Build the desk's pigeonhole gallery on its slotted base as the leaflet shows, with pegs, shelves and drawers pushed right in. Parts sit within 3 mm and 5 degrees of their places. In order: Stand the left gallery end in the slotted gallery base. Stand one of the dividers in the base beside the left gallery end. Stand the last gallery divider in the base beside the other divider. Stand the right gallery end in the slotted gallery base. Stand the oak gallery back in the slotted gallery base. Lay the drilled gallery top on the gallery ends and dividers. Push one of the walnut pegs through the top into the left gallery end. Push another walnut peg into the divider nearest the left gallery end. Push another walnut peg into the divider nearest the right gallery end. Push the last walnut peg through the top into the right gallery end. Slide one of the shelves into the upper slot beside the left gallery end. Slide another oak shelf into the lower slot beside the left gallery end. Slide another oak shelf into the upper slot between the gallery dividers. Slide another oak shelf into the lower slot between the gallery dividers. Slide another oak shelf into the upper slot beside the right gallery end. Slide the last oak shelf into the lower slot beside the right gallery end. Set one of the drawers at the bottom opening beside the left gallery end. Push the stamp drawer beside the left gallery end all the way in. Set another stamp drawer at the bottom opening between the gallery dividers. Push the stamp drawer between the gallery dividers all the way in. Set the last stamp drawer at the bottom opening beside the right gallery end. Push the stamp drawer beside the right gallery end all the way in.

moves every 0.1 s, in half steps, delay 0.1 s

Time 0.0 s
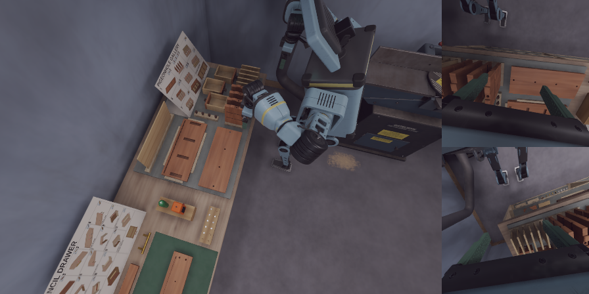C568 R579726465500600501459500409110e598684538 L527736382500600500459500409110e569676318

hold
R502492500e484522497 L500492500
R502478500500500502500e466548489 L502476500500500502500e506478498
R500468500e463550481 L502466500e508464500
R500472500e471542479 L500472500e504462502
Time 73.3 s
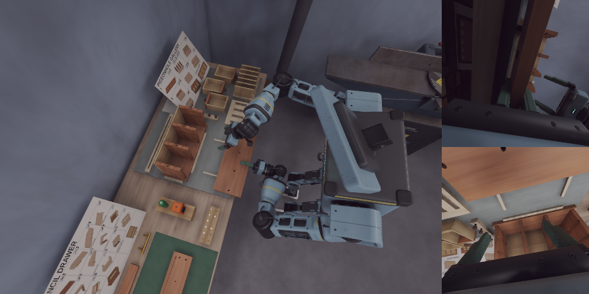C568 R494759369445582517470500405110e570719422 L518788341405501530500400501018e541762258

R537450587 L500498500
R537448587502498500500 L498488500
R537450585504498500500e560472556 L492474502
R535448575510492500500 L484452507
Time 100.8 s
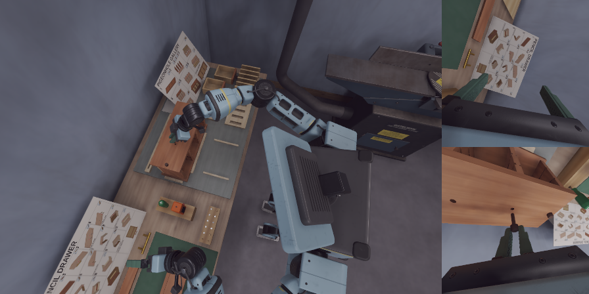C568 R433730352440579487523501403014e538694388 L421714228411546498454411500110e502711163

hold
hold
hold
hold
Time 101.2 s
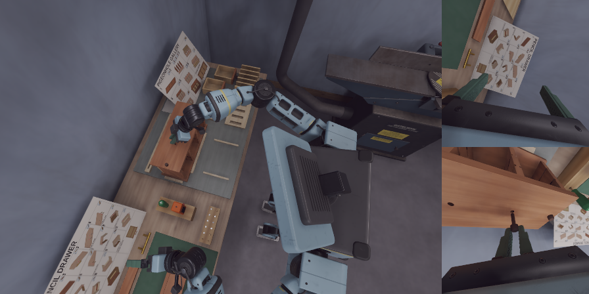C568 R433731352440579487523501403014e538694388 L421714228411546498454411500110e502711163

R500506500500502500500
R500512500
R502518500
R502520500
R500526500
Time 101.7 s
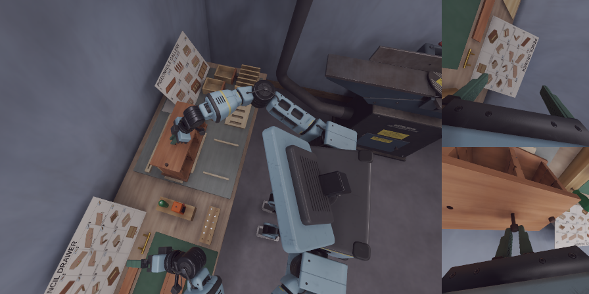C568 R433734352440579487522501402014e538696388 L421714228411546498454411500110e502711163

R500530500
R500526500
R500520500
R500510500
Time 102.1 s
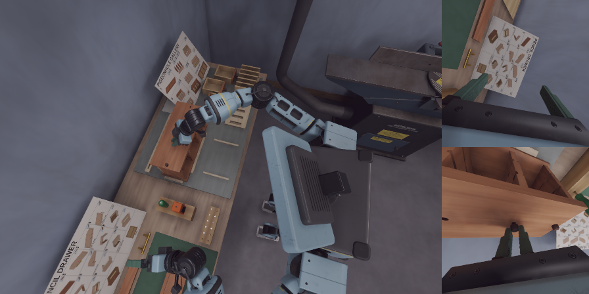C568 R433739352440579487522501402014e537698389 L421714228411546498454411500110e502711163

hold
hold
R500504500500500500510
Re502494500
R500502500
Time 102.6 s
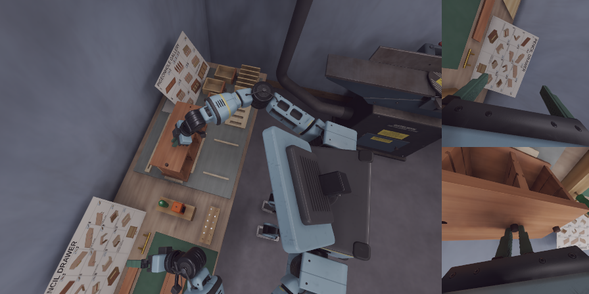C568 R433741352440579487522501402023e538698389 L421714228411546498454411500110e502711163

hold
R500494500
R502482500
R510468510
